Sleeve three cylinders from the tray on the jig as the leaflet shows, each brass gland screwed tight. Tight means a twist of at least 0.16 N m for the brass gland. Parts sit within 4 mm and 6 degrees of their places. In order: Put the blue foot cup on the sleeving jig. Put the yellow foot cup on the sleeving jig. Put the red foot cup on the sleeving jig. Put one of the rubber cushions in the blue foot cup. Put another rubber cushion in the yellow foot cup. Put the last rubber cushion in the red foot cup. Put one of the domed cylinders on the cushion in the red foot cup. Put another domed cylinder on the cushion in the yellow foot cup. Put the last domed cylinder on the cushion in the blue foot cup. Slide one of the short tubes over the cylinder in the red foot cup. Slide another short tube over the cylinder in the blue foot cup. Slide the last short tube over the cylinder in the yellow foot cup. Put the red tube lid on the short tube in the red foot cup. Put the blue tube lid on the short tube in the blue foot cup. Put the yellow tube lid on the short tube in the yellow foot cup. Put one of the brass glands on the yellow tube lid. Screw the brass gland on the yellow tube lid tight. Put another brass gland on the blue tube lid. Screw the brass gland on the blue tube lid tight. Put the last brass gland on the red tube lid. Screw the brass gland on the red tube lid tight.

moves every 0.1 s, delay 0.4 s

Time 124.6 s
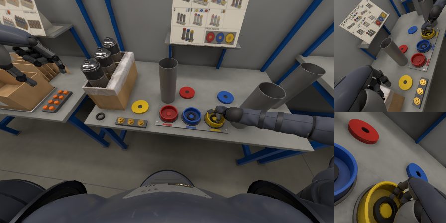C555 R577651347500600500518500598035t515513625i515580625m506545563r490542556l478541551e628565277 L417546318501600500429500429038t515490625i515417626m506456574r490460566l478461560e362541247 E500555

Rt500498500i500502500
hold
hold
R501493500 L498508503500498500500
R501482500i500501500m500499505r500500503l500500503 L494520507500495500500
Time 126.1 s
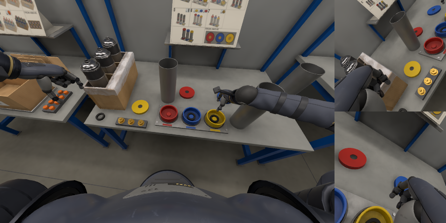C555 R571619357488599504530500595038t515510625i515583625m506544574r490540564l478540558e629555278 L407579329500600499454499411047t515496625i515411626m506456574r490460566l478461560e361550240 E500555

R489459529506511509500l500499501e489489516 L486545516501488500500
R495455524506510510500e494486509 L486545517500487501500
R503452517506507510500e500487500 L487545517500487501500e501496521
R511450510506505510500 L487545517501487500500
R518450503506504509500 L487545517501488500500
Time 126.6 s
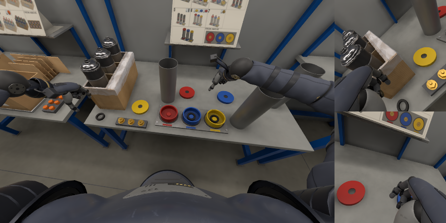C555 R562602374474595514548500588038t515510625i515583625m506544574r490540566l479540559e622554289 L400602338501600500474500403047t515496625i515411626m506456574r490460566l478461560e361550241 E500555

R522452498506503508500 L486545516501488501500
R523453494506502508500e508496489 L486544517501487501500e506507529
R524454491506501508500e513491478 L487542516501488500500
R524455488506501508500e513487476 L490536514501490500500
R523453485506502508500e512490476 L492528511501492500500
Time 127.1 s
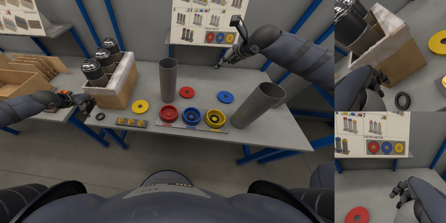C555 R566574381460587528558500581038t515510625i515583625m506544574r490540566l478539560e623547288 L393627347500600499498499400047t515496625i515411626m506456574r490460566l478461560e362548253 E500555

R520454482506502508500 L495517507500495500500
R518455479506502508500 L498506503
R516455476506503507500 L500500501501499501500
R515456473506503507500 L500499500
R512458470506503507500 L500499500500500500500
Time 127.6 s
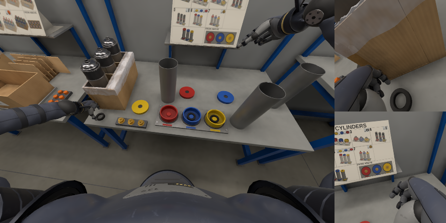C555 R579548376448576540561500579038t515510625i515583625m506544574r490540566l478539560e630542276 L387647354500600499516499401047t515496625i515411626m506456574r490460566l478461560e366553268 E500555

R510459468506504507500
R509461468506504507500 L500500500
R508463468506504507500
R507471473505503506500
R505483480504502505500
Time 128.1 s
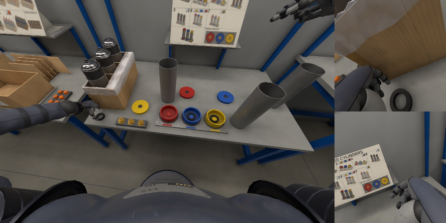C555 R587520359441561553566499575038t515510625i515583625m506544574r490540566l478539560e635540262 L386648355500600500517500402047t515496625i515411626m506456574r490460566l478461560e366553269 E500555

R503493489503502503500
R501498496
hold
hold
L499509500
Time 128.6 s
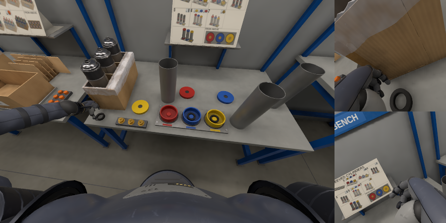C555 R590507347439550561571500571038t515510625i515583625m506544574r490540566l478539560e637540255 L386648355500600500517500402047t515496625i515411626m506456574r490460566l478461560e366553269 E500555

L499518499
L500518499
L500514500
L500508500
hold
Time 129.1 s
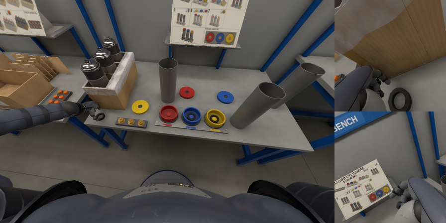C555 R590507347439550562571500571038t515510625i515583625m506544574r490540566l478539560e637541254 L386651354500600500517500402047t515496625i515411626m506456574r490460566l478461560e367554270 E500555

hold
hold
hold
hold
Lt500497500i500504500
hold
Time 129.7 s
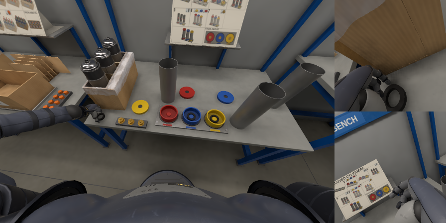C555 R590507347439550561571500571038t515510625i515583625m506544574r490540566l478539560e637541254 L386656354500600500517500402047t515496625i515411626m506456574r490460566l478461560e368557272 E500555

Lt500497500i500504500
Lt500497500i500504500
Lt500497500i500504500
Lt500497500i500504500
Lt500497500i500505500
Lt500497500i500505500
Lt500497500i500505500
Lt500499500i500502500
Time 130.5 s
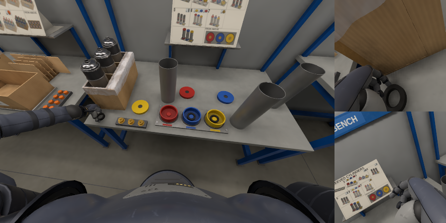C555 R590507347439550561571500571038t515510625i515583625m506544574r490540566l478539560e637541254 L386656354500600500517500402038t515491625i515418626m506456574r490460566l478461560e368557272 E500555

Lt500495499i500505499m500500499r500500499l500500499
Lt500492499i500508499m500500497r500500497l501500497
L500494500i501508499
L500484500t500490499i501510499m500500497r500500497l501499497
L508476496500502500500m500500497r500500497l501499497
L522473491500504500500m500500497
L534472486500505500500m500500497r500500497l500500498
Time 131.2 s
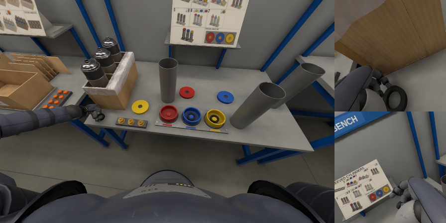C555 R590507347439550561571500571038t515510625i515583625m506544574r490540566l478539560e637541254 L386656354500600500517500402034t515489624i515422625m506456573r490460565l478461559e368557272 E500555

L541472483500506500500m500500497r500499497l500500498
L545475483500507500500
L548478484500507500500m500500497r500499497l500499498e500493503
L550481488499508500500e504496512
L552485491499509499500e506498518
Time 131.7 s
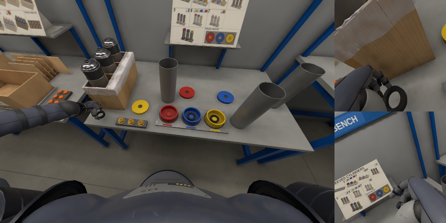C555 R590507347439550562571500571038t515510625i515583625m506544574r490540566l478539560e637541254 L397642350500600500511500401032t515487624i515424625m506456568r490460560l479460554e365552264 E500555

L554489493499509499500m500499498r500499499l500499499e510499526
L555491497500509500500e514500533
L555494499500510500500e518500537
L555497500500510500500e522501539
L555498502500510499500e527502540
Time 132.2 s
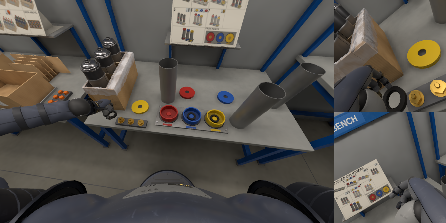C555 R590507347439550561571500571038t515510625i515583625m506544574r490540566l478539560e637541254 L425631342500600500496500400031t515487624i515424625m506456564r490459557l478459552e367550272 E500555

L555499504500510499500e530504539
L554501506500510500500e534503539
L554504509500510500500
L553507512500509500500
L552510515500509499500e541508530
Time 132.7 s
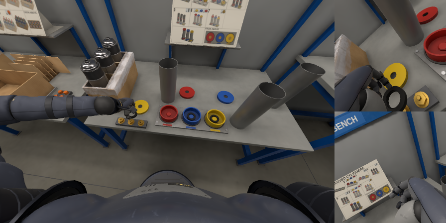C555 R590507347439550562571500571038t515510625i515583625m506544574r490540566l478539560e637541254 L456629342500600500477500403032t515486624i515425625m506455563r490458556l478458551e381552294 E500555

L550511517500509499500e544507527
L546514519500508500500e542510522
L539514518501507500500e536511516
L530514514501506499500e529509511
L518511509500504499500
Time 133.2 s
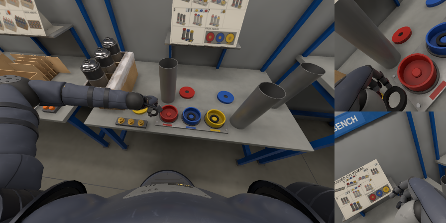C555 R590507347439550562571500571038t515510625i515583625m506544574r490540566l478539560e637541254 L483631348500600500461500408032t515486624i515425625m506455563r490458556l478458551e399554309 E500555

L507505504
hold
L499499500501500500500
hold
hold
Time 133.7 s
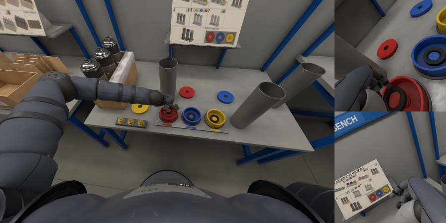C555 R590507347439550561571500571038t515510625i515583625m506544574r490540566l478539560e637541254 L502639356500600499450499413031t515486624i515425625m506455563r490458556l478458551e417559318 E500555

L500507501
L501514502
L501516501
L500514500
L499512500
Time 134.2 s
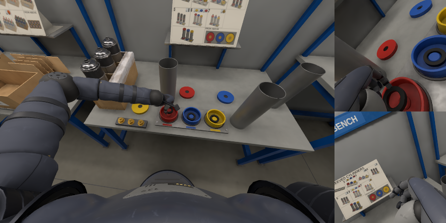C555 R590507347439550561571500571038t515510625i515583625m506544574r490540566l478539560e637541254 L502639357500600500450500413031t515486624i515425625m506455563r490458556l478458551e417559318 E500555

L499510500
L500509500
L500508500
L500506500
L500505500
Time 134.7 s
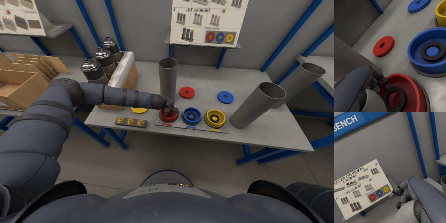C555 R590507347439550561571500571038t515510625i515583625m506544574r490540566l478539560e637541254 L503646357500600500450500413031t515486624i515425625m506455563r490458556l478458551e419564317 E500555

L500503500
L500502499
hold
hold
L500500500
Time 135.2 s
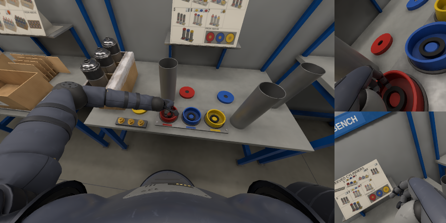C555 R590507347439550561571500571038t515510625i515583625m506544574r490540566l478539560e637541254 L503650357500600500450500413031t515486624i515425625m506455563r490458556l478458551e420567317 E500555

hold
hold
hold
L500500500
hold
hold
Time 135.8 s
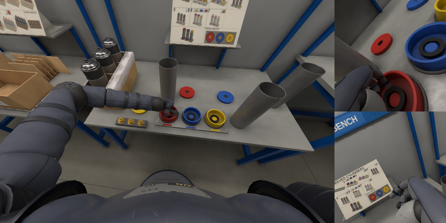C555 R590507347439550562571500571038t515510625i515583625m506544574r490540566l478539560e637541254 L503650357500600500450500413031t515486624i515425625m506455563r490458556l478458551e420567317 E500555

hold
Lt501494500i500505499r500499500
Lt500498500i500502500
Lt500501500i500499500r500501500
Lt500502500i500498500r500501500
Lt500503500i500496500
Lt500504500i500496500
Lt500504500
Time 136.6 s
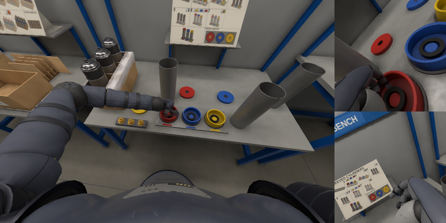C555 R590507347439550562571500571038t515510625i515583625m506544574r490540566l478539560e637541254 L503650357500600500450500413033t515487624i515424625m506455563r490458556l478458551e420567317 E500555

Lt500501500i500496500m500501503r500501502l500501501
Lt500499500m500501507r500502503l501503503
Lm500502507r500501506l501502505
L500497500i500498500m500500505
L500488500t500499500l500500503
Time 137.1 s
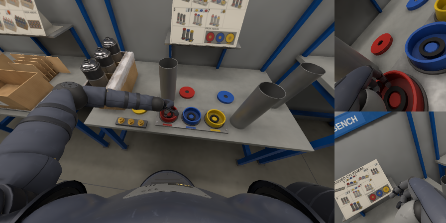C555 R590507347439550561571500571038t515510625i515583625m506544574r490540566l478539560e637541254 L503650357500600500450500413040t515492624i515419625m506455563r490459557l478459551e420567317 E500555

L500478500i500498500r500500502
L499467500499499499500i500499500m500500501l500500501
L499457500498499498500m500500502r500500502l500500502e490473501
L499451500498498497500i500501500m500500503r500500502e489469500
L499448500497497495500e488470498
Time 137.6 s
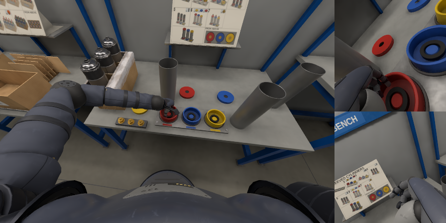C555 R590507347439550561571500571038t515510625i515583625m506544574r490540566l478539560e637541254 L503647357500600500450500413039t515490624i515417625m506456571r490460563l479461556e419566317 E500555

L499447501497496494500r500500501l501500501e487471497
L499447501497496495500m500500501e490471496
L499446501496496494500e491474495
L499446501496496494500e489474493
L500447503497496494500
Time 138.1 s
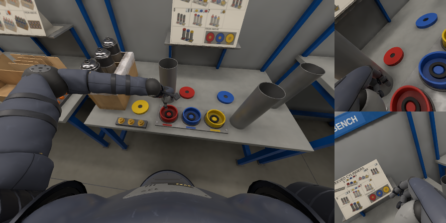C555 R590507347439550562571500571038t515510625i515583625m506544574r490540566l478539560e637541254 L503622357507600497454500411038t515490624i515417625m506456574r490460565l478461559e413552317 E500555

L500447507497495493500
L501449511497495493500
L502450516497495493500e501482497
L503452521497493492500e505484499
L504455526497492491500e509487501
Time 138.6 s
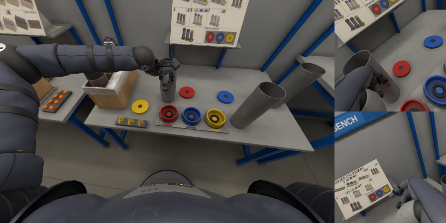C555 R590507347439550561571500571038t515510625i515583625m506544574r490540566l478539560e637541254 L503588359521598492462500407038t515490624i515417625m506456574r490460566l479461559e407535313 E500555

L505459531497493491500
L506463537498492491500
L505469541498491490500
L501474543499491489500
L489479543499492487500
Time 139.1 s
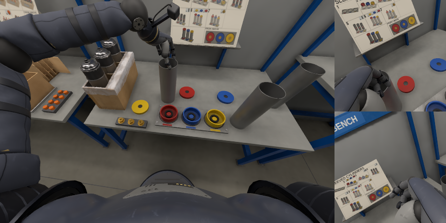C555 R590507347439550562571500571038t515510625i515583625m506544574r490540566l478539560e637541254 L505562371537592490474499403038t515490624i515417625m506456574r490460566l479461559e411528313 E500555

L475484540499492485500
L459491531499494485500e483515498
L450498521499496486500e472517493
L446504513499497487500e467521489
L446507507500499488500e467524487
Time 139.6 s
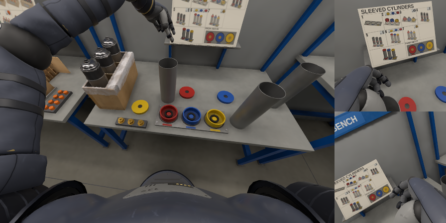C555 R590507347439550562571500571038t515510625i515583625m506544574r490540566l478539560e637541254 L504548392556583493488499401038t515490624i515417625m506456574r490460566l479461559e418529316 E500555

L447509503500500489500e469523486
L447511500499500490500e471522484
L447512498499500490500e474522484
L446512497499500490500e478521485
L446511497499500490500e481519484
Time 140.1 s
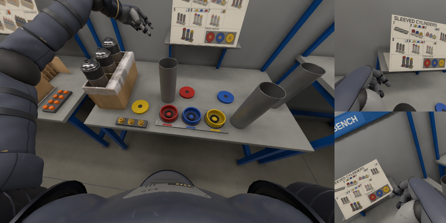C555 R590507347439550561571500571038t515510625i515583625m506544574r490540566l478539560e637541254 L474549402576565495494500400038t515490624i515417625m506456574r490460566l479461559e401542311 E500555

L447510496500500490500e484517487
L447509495500498490500e484514486
L447508494499497491500
L447506493500496491500
L447504491500494490500
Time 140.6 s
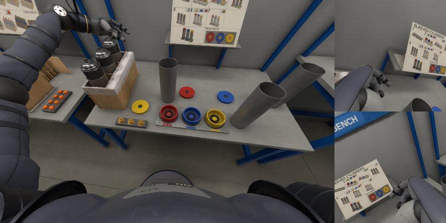C555 R590507347439550561571500571038t515510625i515583625m506544574r490540566l478539560e637541254 L445555400587549495494500400038t515490624i515417625m506456574r490460566l479461559e389553302 E500555

L447502488500491490500
L449499485500489490500
L452497483501487490500e476504465
L455498482502485491500
L461507484502485491500
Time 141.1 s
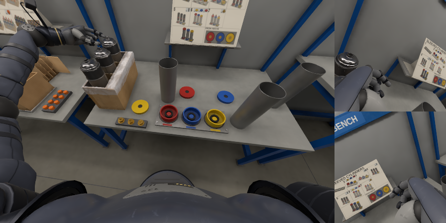C555 R590506347439550561571500571038t515510625i515583625m506544574r490540566l478539560e637540254 L415557396595532505506500400038t515490624i515417625m506456574r490460566l479461559e380559292 E500555

L470518487502488491500e489517471
L484526493502493493500e498524483
L496527499501496496500e503523493
L501516501e504515499
L501504500e502506501
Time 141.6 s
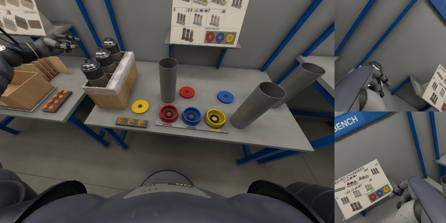C555 R590506347439550561571500571038t515510625i515583625m506544574r490540566l478539560e637541255 L393558389594516529529500404038t515490624i515417625m506456574r490460566l479461559e370562276 E500555

Le500501500
hold
L500500500
Li500499500
Lt500507501i501491499m500499506r500500502
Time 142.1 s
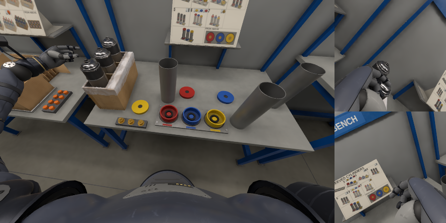C555 R590507347439550562571500571038t515510625i515583625m506544574r490540566l478539560e637541254 L391566388593511534534500406038t515490624i515417625m506456574r490460566l479461559e370571271 E500555

Lt500522498i502474494m499488524r499497518l500501507
Lt499534492i504466489m498451540r496474543l498492531
Lt500535485i505469487m498428530r495433544l494457545
Lt499526485i504476487m499431510r494413519l488420522
Lt500514489r500436497l492427498
Lt501505494m500480493r503471490l495455478
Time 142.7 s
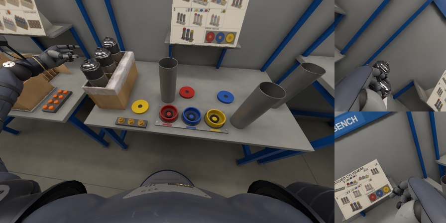C555 R590506347439550562571500571038t515510625i515583625m506544574r490540566l478539560e637540254 L391566388593511534534500406076t515510623i517394620m505444601r489457586l479462570e370571271 E500555

Lt501502497r503491495l501485486
L500502500t501496504i500507506m500502504r501503504l503502502
L500511499t500489509m500507507r500505504l503502503
L500520499t500490508i500508506m500506504r500506505l502504504e505514500
L501526500t500496503i500506504m500506504r500506504l501503503e508520502
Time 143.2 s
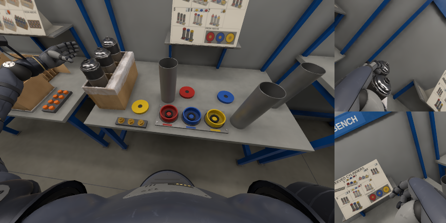C555 R590506347439550561571500571038t515510625i515583625m506544574r490540566l478539560e637540254 L391566388593511534534500406096t515536607i521370608m504372610r487372607l468379588e370571271 E500555

L503529502e510521503
L506529503t500501499
L508527503t500499500
L509522503
L510518503
